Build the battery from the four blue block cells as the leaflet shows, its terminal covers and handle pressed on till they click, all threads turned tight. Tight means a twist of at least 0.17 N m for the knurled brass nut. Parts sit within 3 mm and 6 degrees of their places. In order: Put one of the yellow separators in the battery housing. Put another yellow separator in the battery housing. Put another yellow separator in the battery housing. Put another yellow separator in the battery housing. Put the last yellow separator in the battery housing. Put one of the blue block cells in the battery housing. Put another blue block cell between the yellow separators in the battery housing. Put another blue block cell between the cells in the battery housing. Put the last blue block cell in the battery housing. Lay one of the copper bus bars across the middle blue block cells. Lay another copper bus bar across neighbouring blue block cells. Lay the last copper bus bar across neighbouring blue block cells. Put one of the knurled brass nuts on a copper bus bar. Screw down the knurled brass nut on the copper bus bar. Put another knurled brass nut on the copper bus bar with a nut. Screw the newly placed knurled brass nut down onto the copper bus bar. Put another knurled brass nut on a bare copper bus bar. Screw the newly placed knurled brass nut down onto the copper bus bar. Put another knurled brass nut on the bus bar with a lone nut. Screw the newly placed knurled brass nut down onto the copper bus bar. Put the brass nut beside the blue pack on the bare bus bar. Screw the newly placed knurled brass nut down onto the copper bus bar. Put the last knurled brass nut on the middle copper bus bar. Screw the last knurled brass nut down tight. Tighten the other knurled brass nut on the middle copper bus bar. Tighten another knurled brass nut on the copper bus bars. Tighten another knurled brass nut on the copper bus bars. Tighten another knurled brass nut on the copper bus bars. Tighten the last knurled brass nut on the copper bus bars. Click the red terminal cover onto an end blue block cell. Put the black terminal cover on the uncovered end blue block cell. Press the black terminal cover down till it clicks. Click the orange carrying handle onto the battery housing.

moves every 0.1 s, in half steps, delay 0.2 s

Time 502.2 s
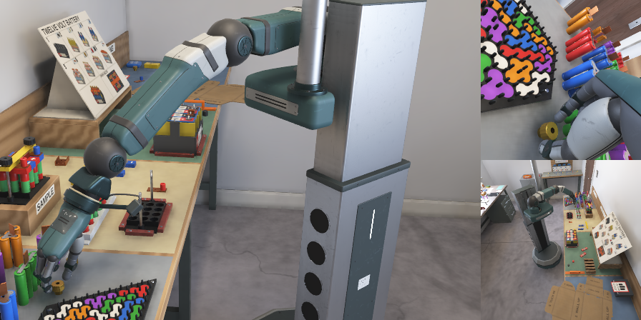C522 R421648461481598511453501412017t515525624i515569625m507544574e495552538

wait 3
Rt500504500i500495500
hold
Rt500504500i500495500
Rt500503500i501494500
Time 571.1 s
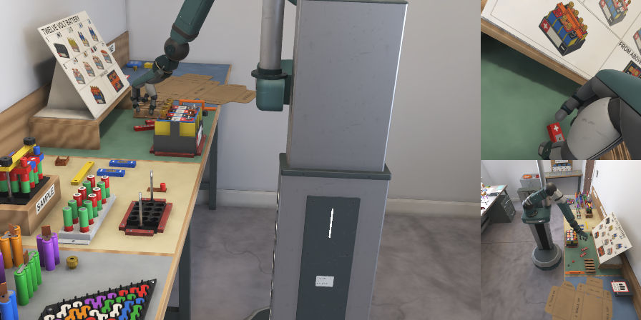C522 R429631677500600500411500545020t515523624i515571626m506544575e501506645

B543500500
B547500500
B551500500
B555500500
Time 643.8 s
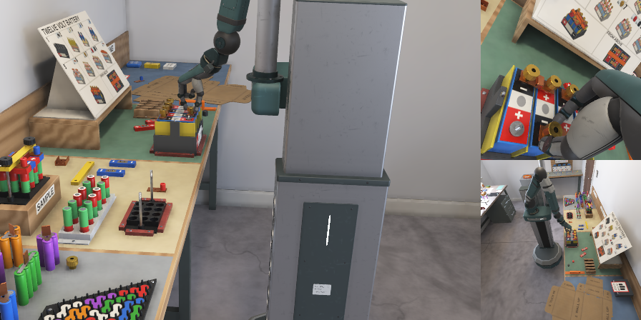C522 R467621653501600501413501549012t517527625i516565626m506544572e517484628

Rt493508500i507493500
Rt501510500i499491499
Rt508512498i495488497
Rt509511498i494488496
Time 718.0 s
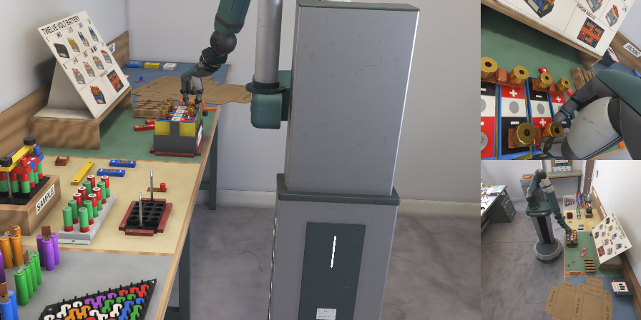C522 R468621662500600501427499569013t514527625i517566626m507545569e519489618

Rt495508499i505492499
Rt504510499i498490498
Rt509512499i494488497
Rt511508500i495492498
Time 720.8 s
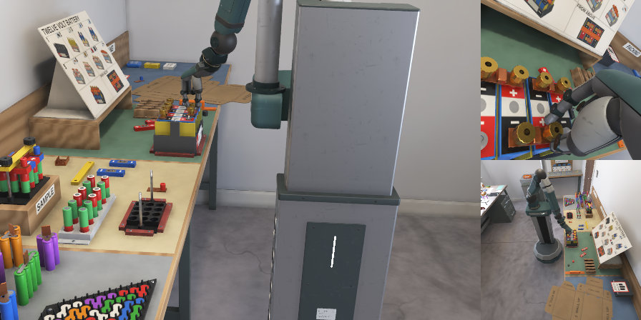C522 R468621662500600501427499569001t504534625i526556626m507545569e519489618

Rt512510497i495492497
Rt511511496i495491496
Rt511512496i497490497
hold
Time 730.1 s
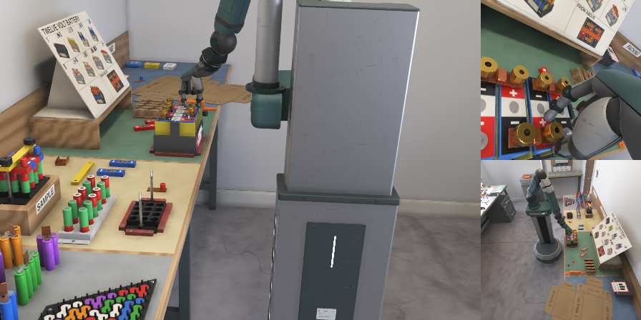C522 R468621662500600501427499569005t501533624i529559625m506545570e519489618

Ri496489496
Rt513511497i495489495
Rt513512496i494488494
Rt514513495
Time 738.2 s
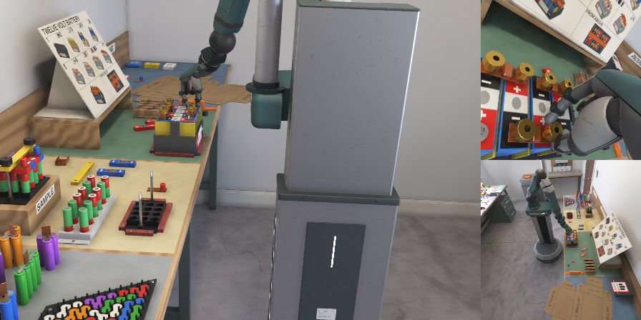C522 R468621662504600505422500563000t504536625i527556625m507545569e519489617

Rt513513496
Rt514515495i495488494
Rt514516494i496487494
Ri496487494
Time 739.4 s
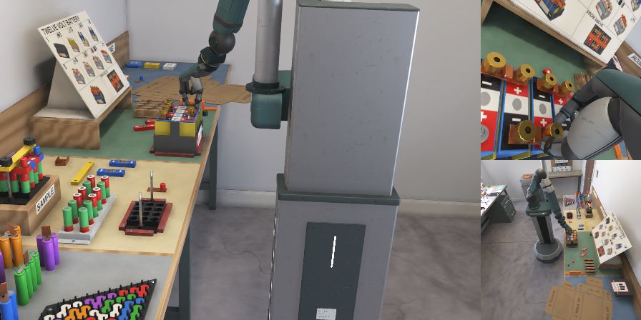C522 R468621662504600506422500562012t516528624i515565625m507545569e519489617

Rt489507500i510494500
Rt498509500i503492499
Rt507513499i496488497
Rt512516497i493484495
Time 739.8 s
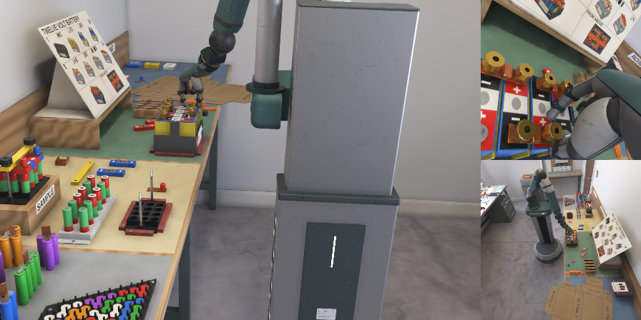C522 R468621662504600505422500563009t504530624i527563625m507545569e519489617

Rt514511498i494489496
Rt513511498
Rt513512497
Rt513513496i495489495
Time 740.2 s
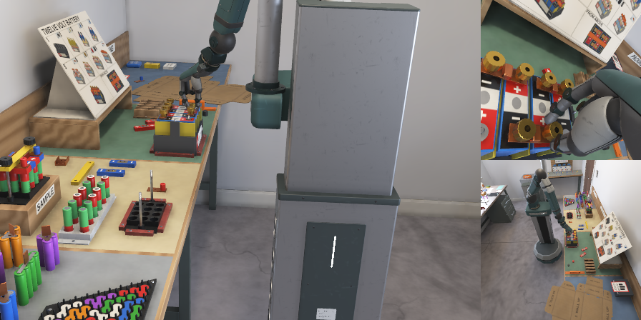C522 R468621662504600505422500563000t504535625i527556624m507545569e519489617

Rt513514495
Rt514515494i495488494
Rt514516494i496487494
hold
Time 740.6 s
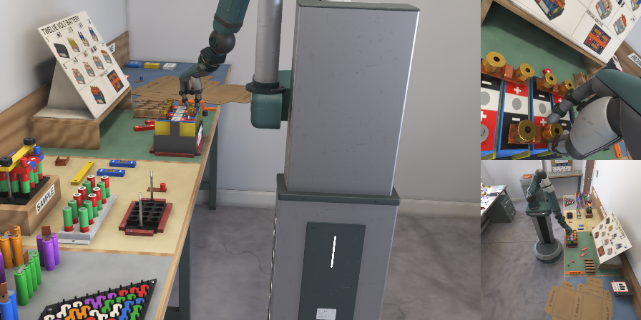C522 R468621662504600506422500562004t507533624i523558625m507545569e519489617

Rt513518494i498486495
Rt509500501i496503501
Rt509497501i497506501
Rt509496500i498506500
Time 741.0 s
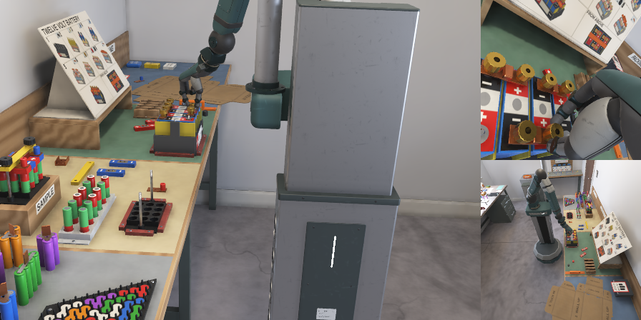C522 R467621662504600506422500562006t508531624i518559625m507545569e519490617

Rt501498499i502504499
Rt492499500i508501500
Rt486503500i512497500
Rt486506500i512494500
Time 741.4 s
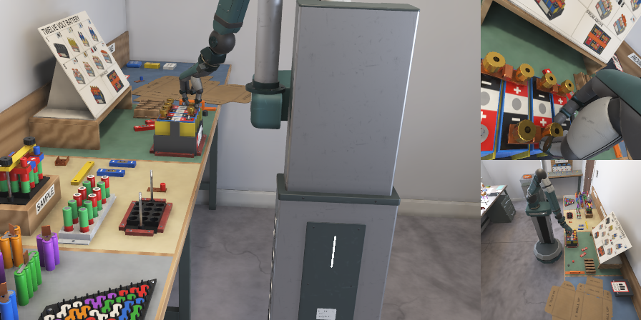C522 R468621662504600506422500563013t517528624i515566625m507545569e519489617

Rt493508499i506492499
Rt503512499i498489498
Rt511515498i493485496
Rt512516497i493485495
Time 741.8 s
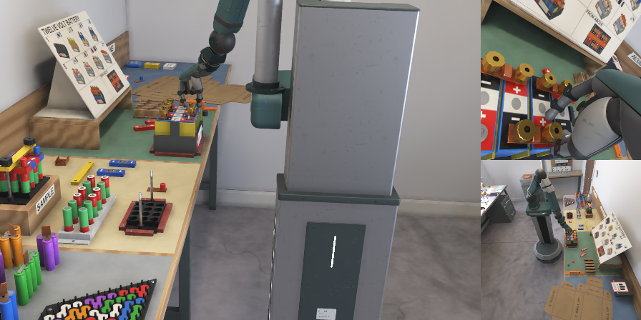C522 R468621663504600505422500563006t501532624i529560625m507545569e519489617

Rt514511498i495489496
hold
Rt514512497i495490495
Rt513513496
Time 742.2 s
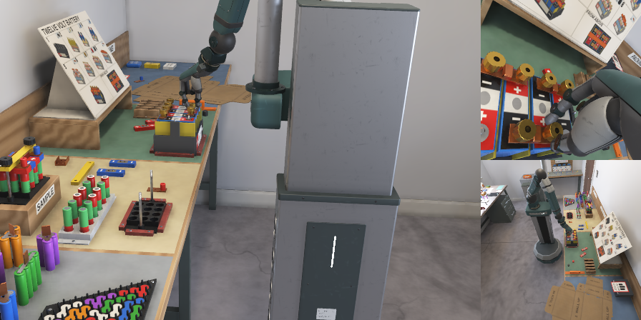C522 R468621662504600505422500563000t504535625i526556625m507545569e519489617

Rt513514495i495489494
hold
Rt513516495i496487495
Ri497487495
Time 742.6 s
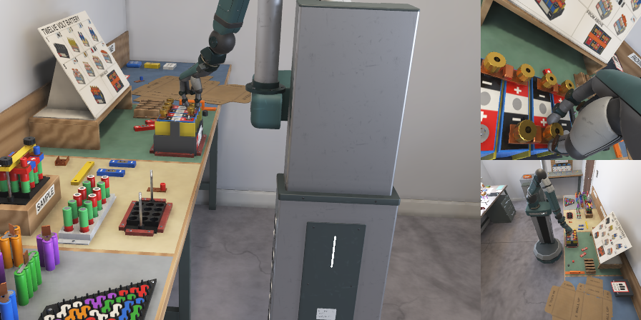C522 R468621662504600505422500562004t507533624i523558625m507545569e519489617

Rt513517495
Rt507497500i499504500
Rt506495500i500507500
Rt504496500i501506500
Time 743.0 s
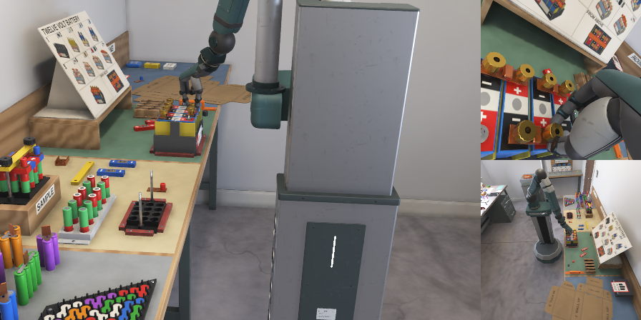C522 R467621662504600506422500562005t507532624i518559625m507545569e519489617

Rt497499500i505503500
Rt491503500i509498500
Rt489506500i510495500
Rt493507500i507494500
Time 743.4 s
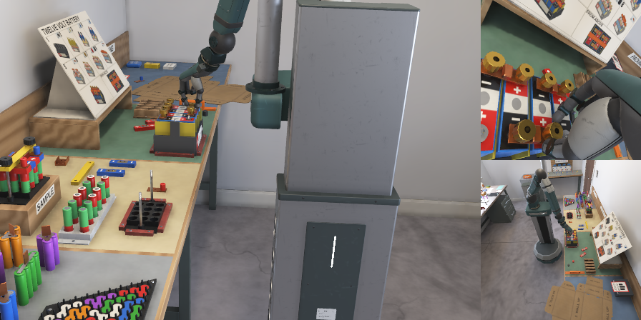C522 R468621662504600506422500563013t512527624i520566625m507545569e519489617

Rt500509499i500491499
Rt508513498i494487497
Rt512516497i492484495
Rt514511498i495489496
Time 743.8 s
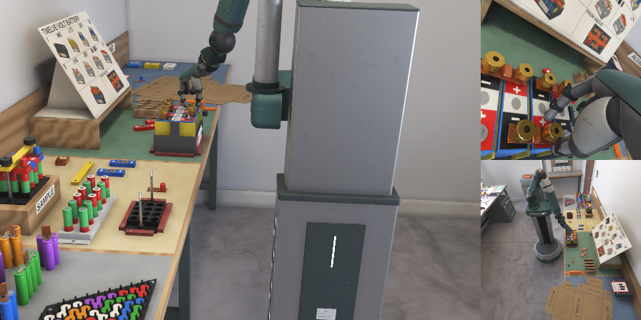C522 R468621662504600505422500563003t502534624i529559625m507545569e519489617

Ri496490496
hold
Rt512512497
Ri496490495
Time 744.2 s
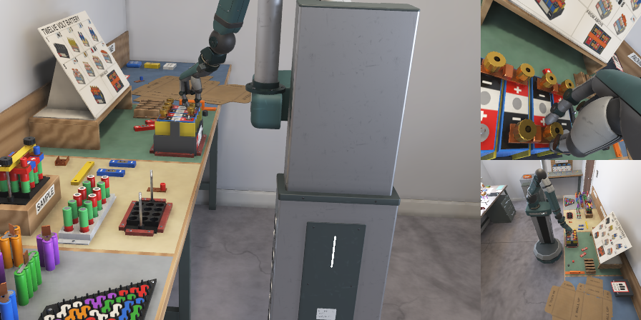C522 R468621662504600505422500563001t506534625i526556625m507545569e519489617

Ri495489495
Rt512514496
Ri496489495
hold
Rt501500499i501503500
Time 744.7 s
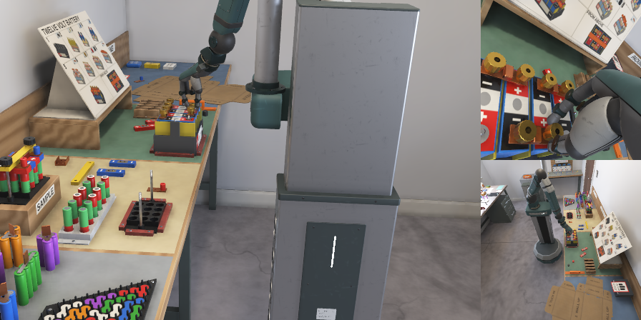C522 R467621662504600506422500562004t507533625i523558625m507545569e519489617

Rt499497499i503505500
Rt498497500i503505500
Rt497499500i503503500
Rt496501500i504500500
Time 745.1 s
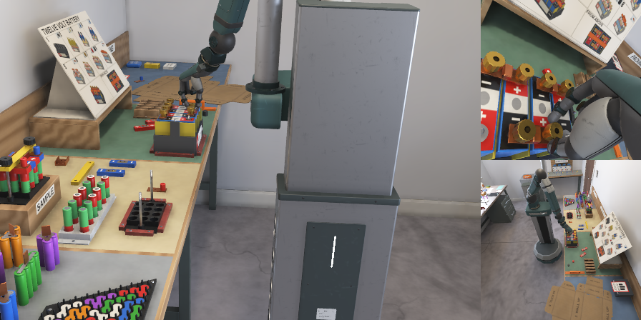C522 R468621662504600506422500563008t506531624i524562625m507545569e519489617

Rt495503500i504497500
Rt496504500i504497500
Rt501506500i500494500
Rt507511499i495489498
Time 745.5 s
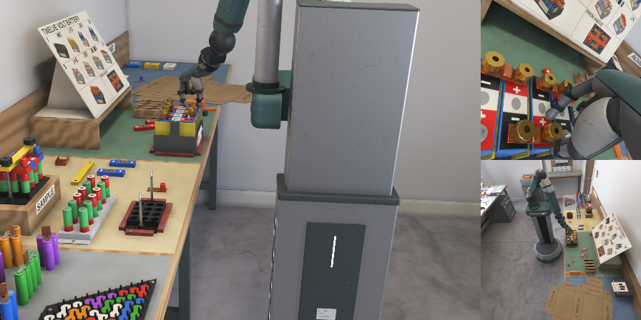C522 R468621663504600505422500563007t501531624i529562625m507545569e519489617

Rt512515498i492485495
Rt515511499i494489496
hold
Ri496490496
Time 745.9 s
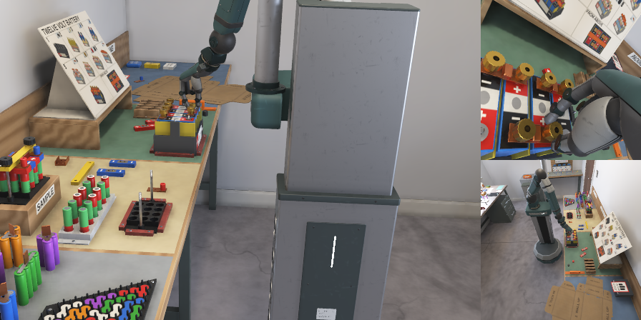C522 R468621662504600505422500563000t503536624i526556625m507545569e519489617

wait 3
Rt511512497
hold
hold
Rt508516496i496487495
Rt503510498i498493497
Rt497502499i502502499
Rt495499499i504505500
Rt498497500i501506501
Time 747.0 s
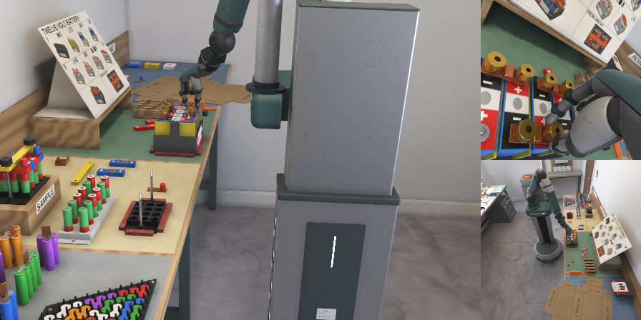C522 R468621662504600505422500562002t506534625i525556625m507545569e519489617

Rt504495500i496507501
Rt510494500i490506500
Rt512495500i489504500
Rt499501500i501500500
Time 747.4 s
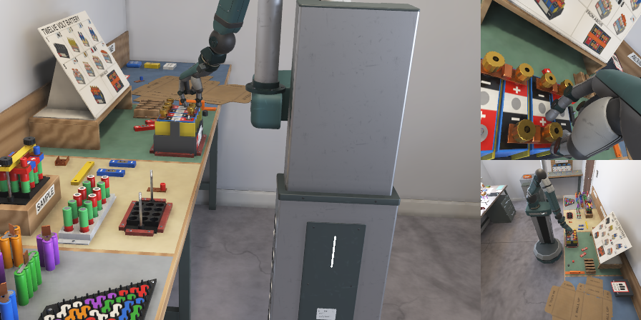C522 R468621663504600505422500563008t503531625i526563625m507545569e519489617

Rt502500500i498501500m500499504
Rt503499500i497501500m499499504
Rt505497500i496502500m499499504
R500500500504492496500i498502500
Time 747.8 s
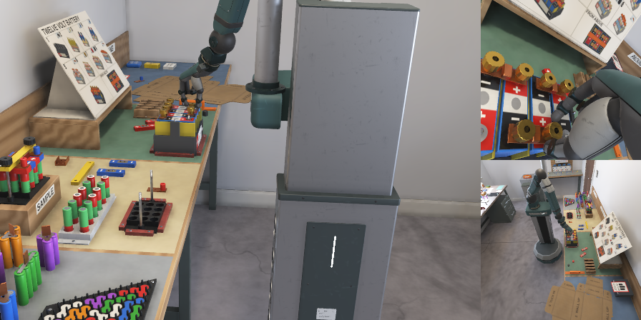C522 R468621663504600505422500563012t510528625i521566625m507545570e519489617

R500500497511480491500i499501500
R500500497510482493500
R501500499504492496500i499500500
hold
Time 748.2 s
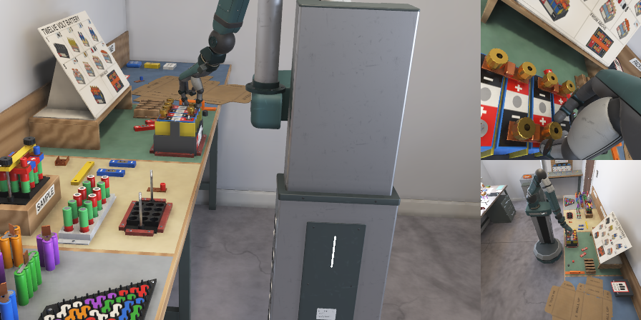C522 R468621663506599509418500557015t515526625i516568625m506544574e519489617

hold
Rt501503500i500498500
Rt500506500i500495500
R500500500
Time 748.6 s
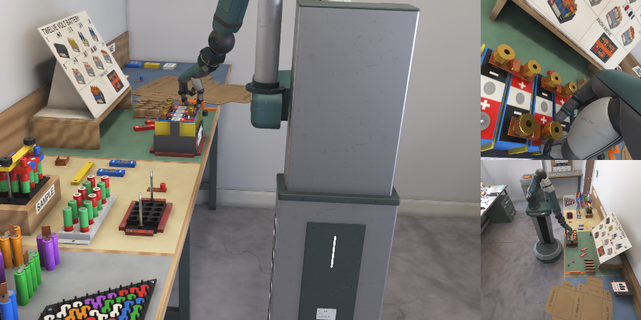C522 R468621662508599511416501554015t515526625i515568625m506544574e519489617

Rt500505500i500495500
Rt500502500i500499500
Rt501507498i501493498m500500499
Rt501513496i502488496m500500497
Rt501516495i502485495
Rt501516495m500500497
Rt501513496i501488497m500500497
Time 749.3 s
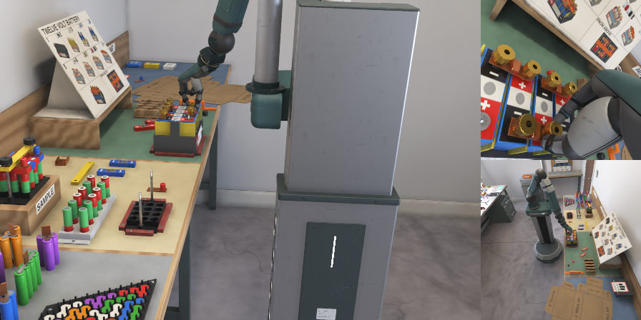C522 R468621662508599511416501554007t515531625i516563625m506544572e519489617

Rt501508498i501493498m500500497
Ri501494498m500500497
Rt501508498m500500497
Rm500500497
Rm500500497
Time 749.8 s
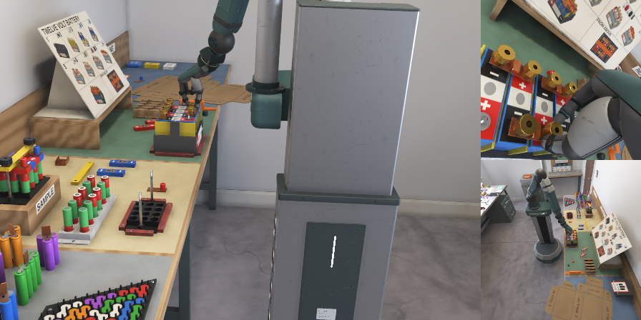C522 R468621662508599511416501554008t515531625i516563625m506544568e519489617

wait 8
Rt501513496i502488496m500500501
Rt500499500i500501500m500500502
Rt499495500i500505500m500500503
Rt495496500i504504500m500500503
Rt490500500i510500500
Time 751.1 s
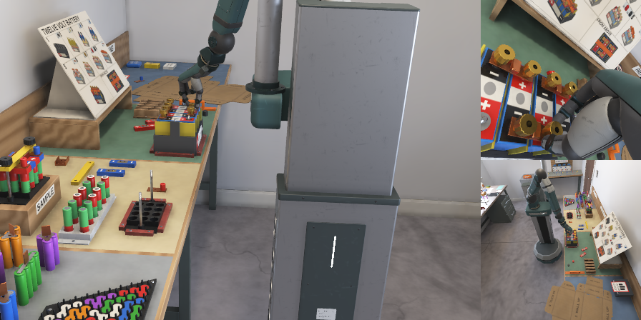C522 R468621662508599511416501554008t515531625i516563625m506544565e519489617

Rt487505500i513495500m500500502
Rt489507500i511494500m500500502
Rt497509500i503492499
Rt507513499i496488497
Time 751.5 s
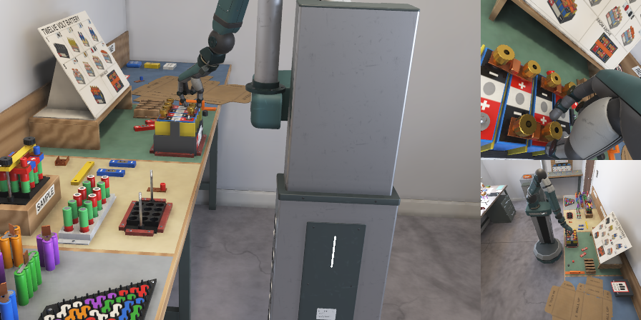C522 R468621662508599511416501554011t505529625i526565625m506544569e519489617

Rt512516497i492484495m500500501
Rt514510499i494489497
hold
Rt514510498i495491496m500500501
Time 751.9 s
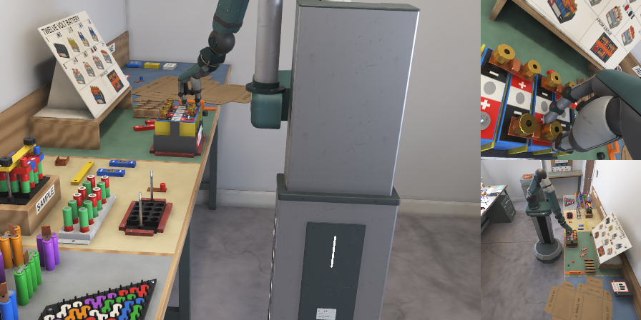C522 R468621662508599511416501554000t503537625i528556624m506544570e519489617

Rt514512497i494490495
Rt513513495
Rt512515495i495490495
Rt512516494i495489495
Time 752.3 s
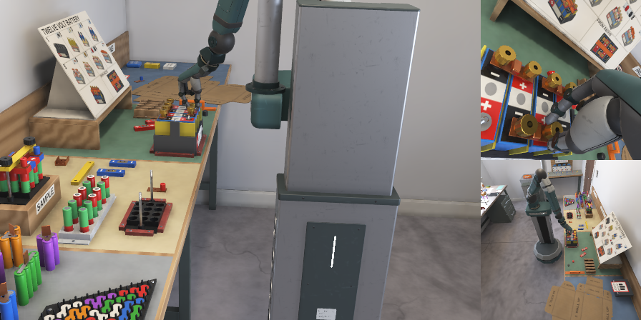C522 R468621662508599511416501554001t508534626i525557625m506544571e519489617

hold
Rt512517494
Rt501497500i496506501
Rt501494500i496509501
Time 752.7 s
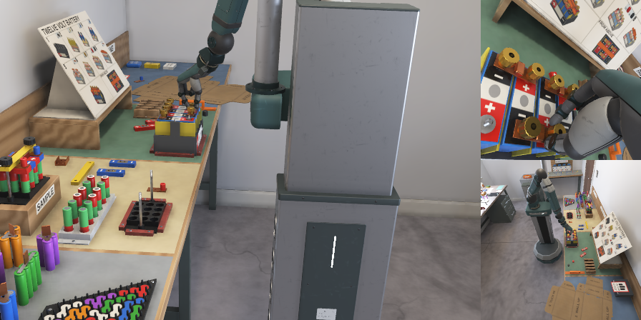C522 R467621661508599511416501554001t515534625i519558624m506544571e518489617

Rt501493500i496509501
Rt497495500i502505500
Rt491499500i508501500
Rt486504500i513497500
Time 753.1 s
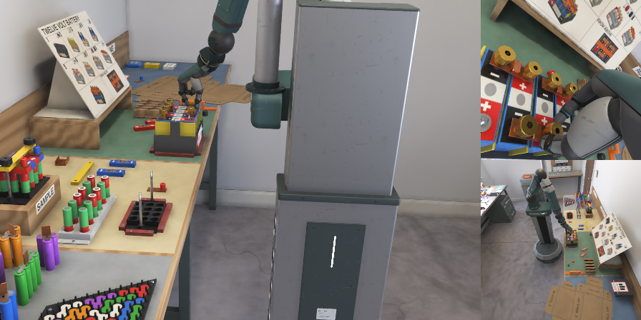C522 R468621662508599511416501554011t517529625i515566625m506544572e519489617

R500500500t486507500i513494500
Rt493508500i507492500
Rt503511499i499489498
Rt511515498i493485496
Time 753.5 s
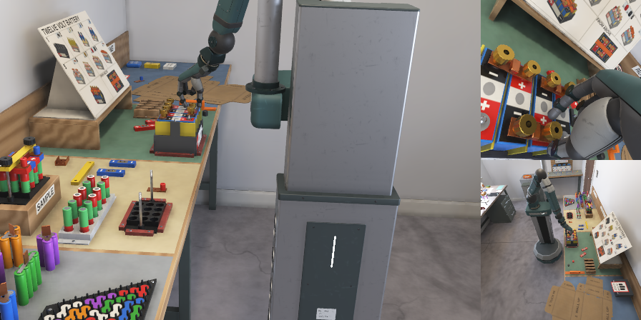C522 R468621663508599511416501554009t503530625i528564625m506544572e519489617

R501500501t513516497i492485494
Rt514510499i495491497
Rt514510498i495491496
Rt514511497i495491496
